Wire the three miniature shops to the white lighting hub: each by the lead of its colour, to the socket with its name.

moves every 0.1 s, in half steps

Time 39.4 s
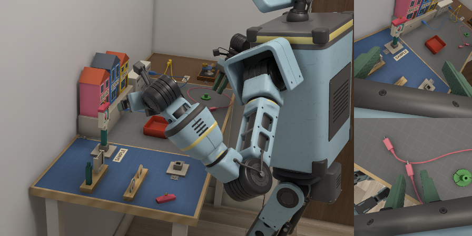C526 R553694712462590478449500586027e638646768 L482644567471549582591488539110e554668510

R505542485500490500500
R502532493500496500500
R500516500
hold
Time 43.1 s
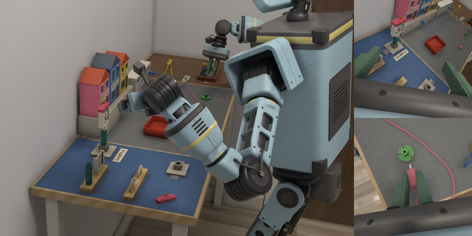C526 R547692756481589459410501543013e635641769 L482644567471549582591488539110e554668510

R442490508501534501500
R445490494500538500500
R448492488500538500500
R448492488500536500500
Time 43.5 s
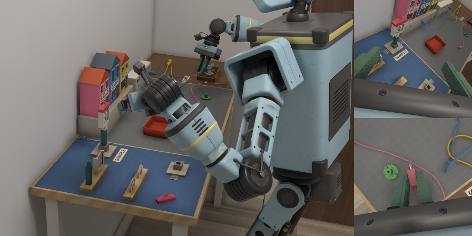C526 R535690755471590467425501566013e629642768 L482644567471549582591488539110e554668510

R448492488500538500500
R448492485500538500500
R450492487500538500500
R451492488500538500500
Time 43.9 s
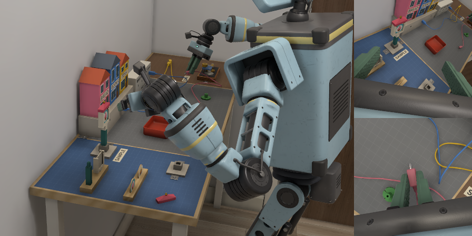C526 R524689752463590476447501585013e622642767 L482644567471549582591488539110e554668510

R451494488499538501500e468492494
R451494488499536501500
R449492490500536500500
R451492488500538500500
